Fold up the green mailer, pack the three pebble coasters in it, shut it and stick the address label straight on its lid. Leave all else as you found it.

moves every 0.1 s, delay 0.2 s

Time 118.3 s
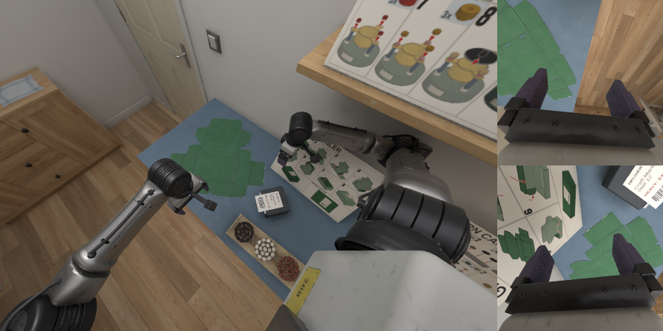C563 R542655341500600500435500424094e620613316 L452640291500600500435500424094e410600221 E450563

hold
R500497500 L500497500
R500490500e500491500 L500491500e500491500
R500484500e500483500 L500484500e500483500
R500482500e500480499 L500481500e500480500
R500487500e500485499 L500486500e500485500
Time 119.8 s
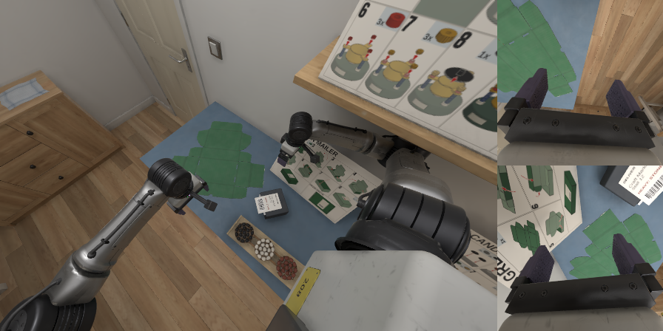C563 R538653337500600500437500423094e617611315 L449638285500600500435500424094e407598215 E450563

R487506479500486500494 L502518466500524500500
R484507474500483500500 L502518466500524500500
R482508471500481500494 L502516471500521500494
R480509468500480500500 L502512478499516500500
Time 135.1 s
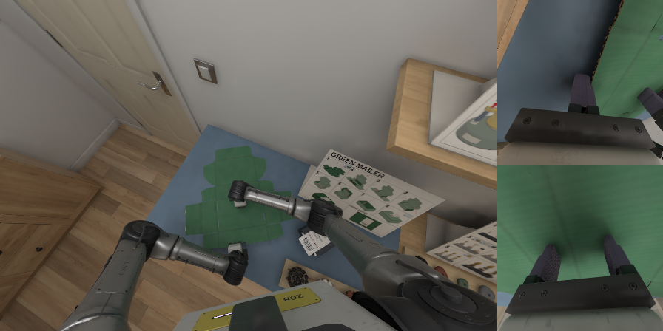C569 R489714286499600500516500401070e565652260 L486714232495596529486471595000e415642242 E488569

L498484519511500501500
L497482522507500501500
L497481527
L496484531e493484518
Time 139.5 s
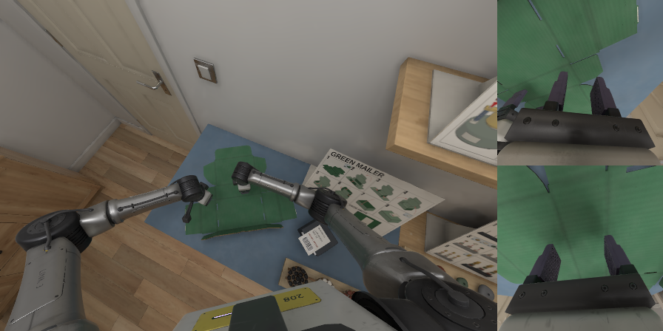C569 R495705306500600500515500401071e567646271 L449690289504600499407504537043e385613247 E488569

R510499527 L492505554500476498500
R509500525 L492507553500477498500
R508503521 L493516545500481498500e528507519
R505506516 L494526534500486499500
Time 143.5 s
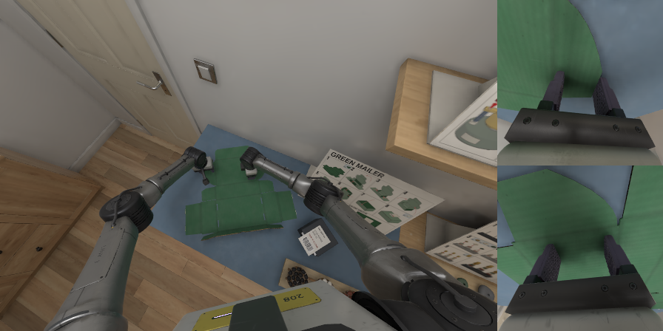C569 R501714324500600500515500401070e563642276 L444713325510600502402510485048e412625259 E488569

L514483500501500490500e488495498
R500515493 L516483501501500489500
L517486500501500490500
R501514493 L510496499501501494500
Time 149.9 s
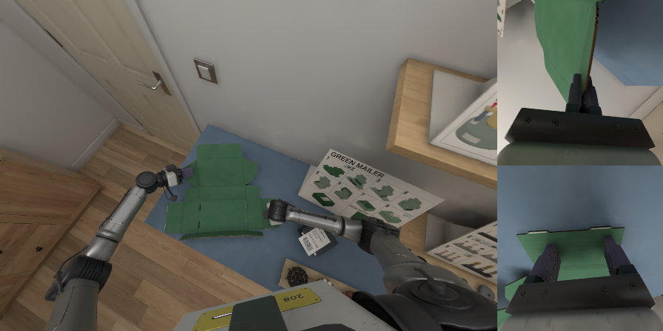C569 R528714267499600500516500401070e604648245 L434681311583535544444554563002e388637213 E488569

L501489464527518493500
L502492462527519496500
L502495462527520498500
L503499461526520500500
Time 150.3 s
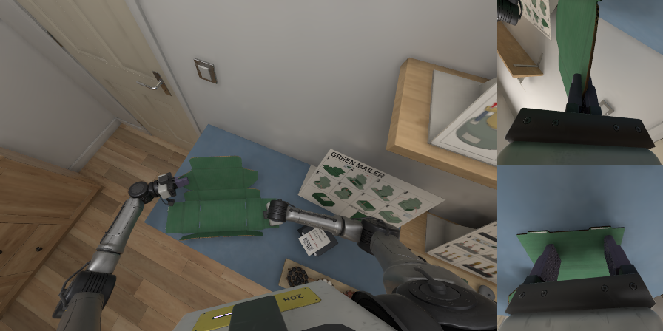C569 R528714267499600500516500401070e604648245 L434674298594508532467528590002e391641206 E488569

L503502461526520502500e498499497
L504506461527520504500e496497497
L504510462527520506500
L504514462526518507500
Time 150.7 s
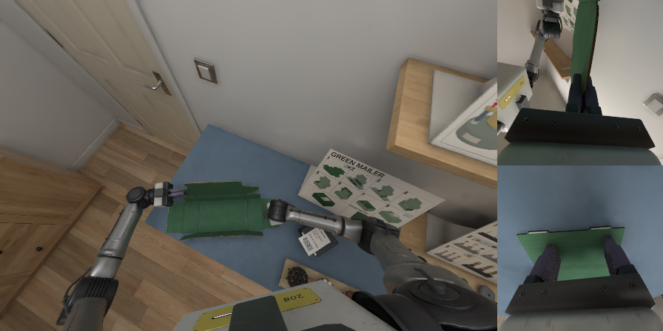C569 R528714267499600500516500401070e604648245 L434672283600499508492490599002e391641204 E488569

L504518462526517509500
L504523463526517510500
L504526466526515511500
L504528470524513511500
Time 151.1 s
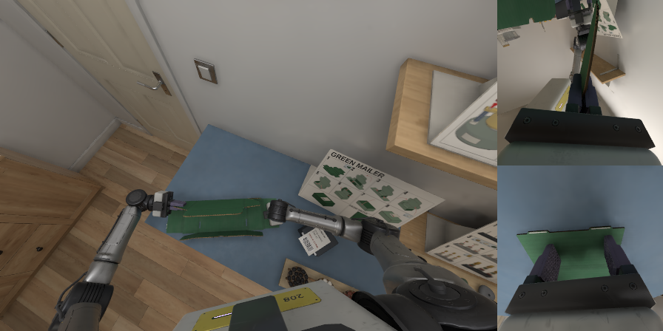C569 R528714267499600500516500401070e605648245 L435676268598510485518453586003e388640199 E488569

L504528475523510511500e494496485
R503513498 L503527478523508511500
L503526479522507511500
L503526482518505510500
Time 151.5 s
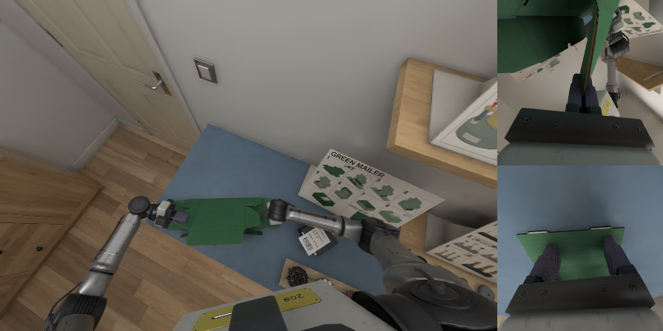C569 R528714267499600500514500401070e604648245 L436685257592531477539430560003e386638192 E488569

L503523486512504509500
L502517490504503507500
L502512494
L502509495
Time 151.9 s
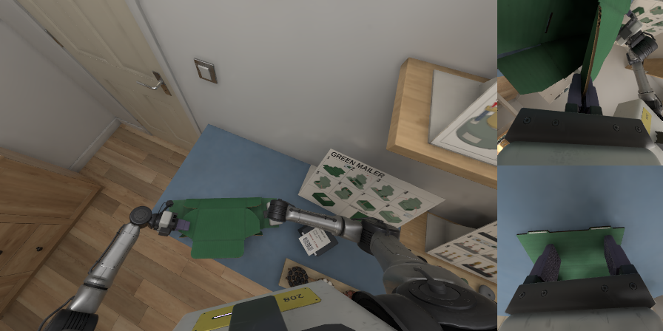C569 R528714267499600500514500401070e604648245 L436691252587547484549420535004e385637185 E488569

hold
hold
L502501500489500501500
L501494506483499499500
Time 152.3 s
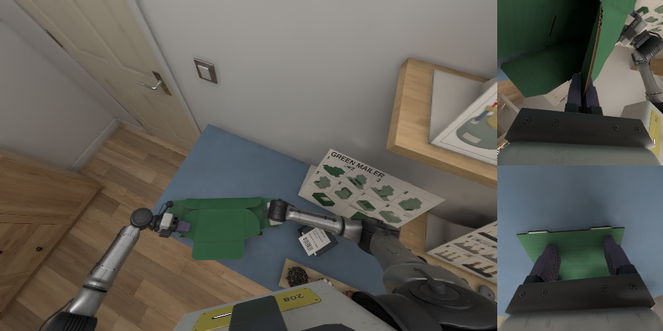C569 R528714267499600500514500401070e604648245 L436692251587547483550421534004e385637185 E488569

L501486513476497497500
L500481520472495496500
L500478527470493495500
L499478531470492495500
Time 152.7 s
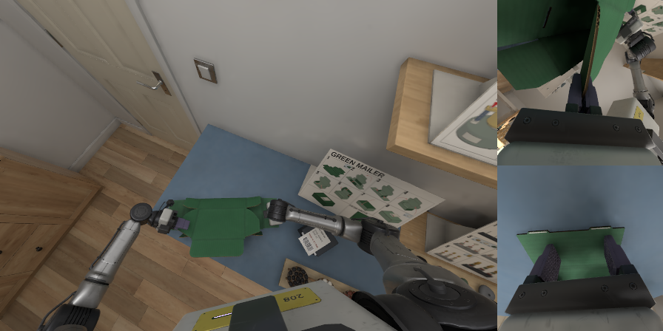C569 R528714267499600500514500401070e604648245 L436686255589537475545428553003e386638193 E488569

L499481534470491495500
L499485536470490496500
L499489537470490497500e509501532
L499493538469490498500e509500532
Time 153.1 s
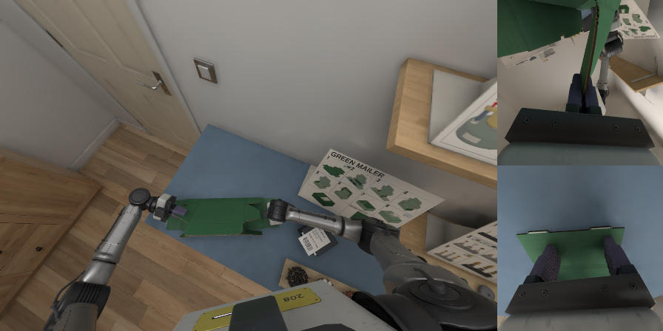C569 R528714267499600500514500401070e604648245 L435676268595516472532453582003e389640206 E488569

L499497539469490499500
L499501539470490500500
L499505537471490501500
L499508534473491502500
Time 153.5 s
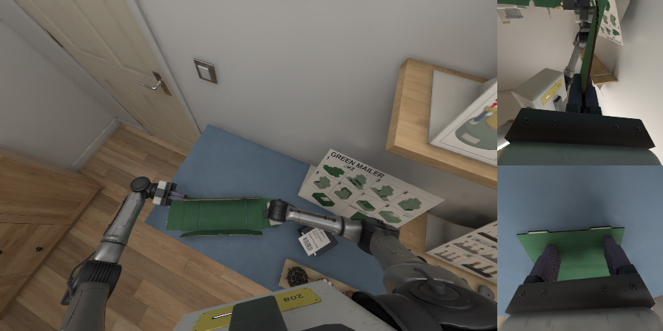C569 R528714267499600500514500401070e604649245 L434673285598501482518492598002e394640219 E488569

L499509526478493503500
L500508517483495502524
L500506508
hold
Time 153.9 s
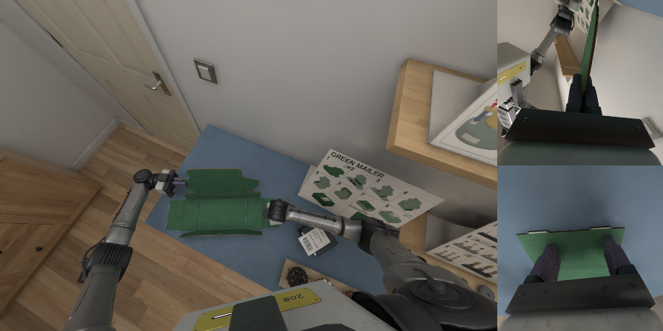C569 R528714267499600500514500401071e604649244 L434674298600497494507525597002e398640229 E488569

L500503498498500501500
L500502499499500501500
hold
R502512498 L499500499500500501500
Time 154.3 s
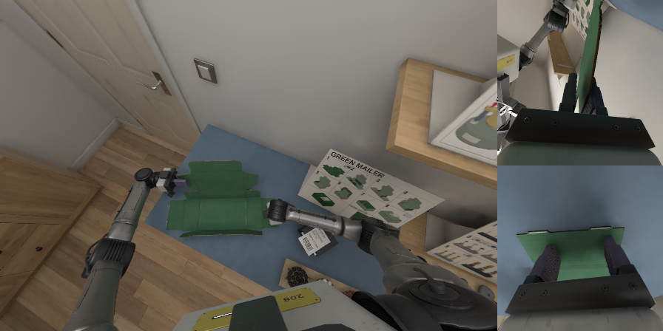C569 R528714267499600500514500401071e604648245 L434675299600497495505531595023e399639229 E488569

R501505499 L493499499500500506500
R496496500 L486498500499500514500
R484488501 L477496501499500522500e470480491
R469483503 L471495501499500528494
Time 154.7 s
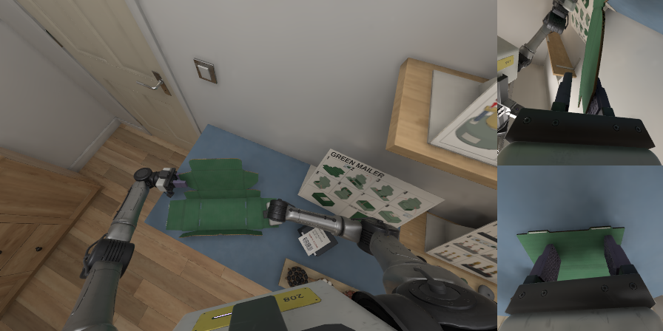C569 R528714267500600500514500401071e604649245 L432675299600504495503531595026e395638228 E488569

R455488504 L467496502496500532500
R449496502 L470499503491499532489
R447500502 L480506504484496529500
R447501502 L489512504478493525485
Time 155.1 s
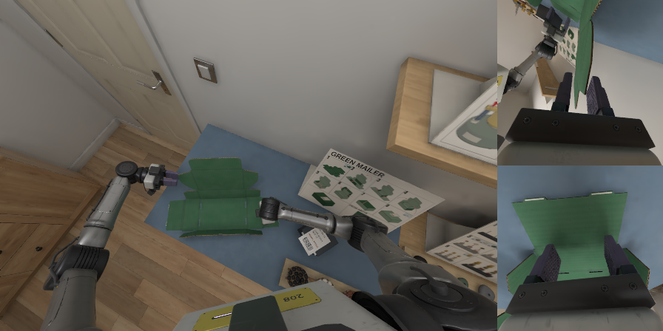C569 R514708268499600500514500401071e590653248 L420673300590543494490535593018e382626225 E488569

R451502502 L495516504475492523500
R457503501 L497518504474492522500
R471508501 L498521503473491522500
R486512501 L500525502474491521500
